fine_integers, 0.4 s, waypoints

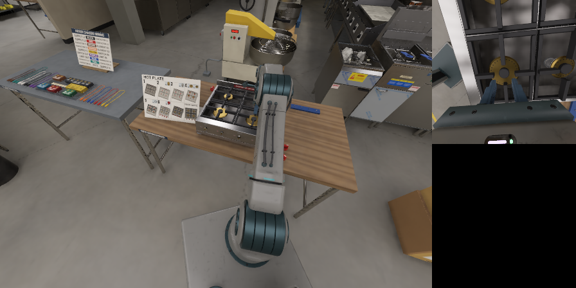R 672 -281 221, -2 -1 -100, 84 -55 -1, 33. Base. Head -14 52. Camera -3 132 848, 60 -15 -78, -24 -97 0
67168,-28142,22096,-27625,-14903,302,3349,0,0,0,-2442,9016

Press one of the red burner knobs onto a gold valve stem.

64320,-31142,22134,-29886,-8291,-169,3123,4,0,1,-2464,9023
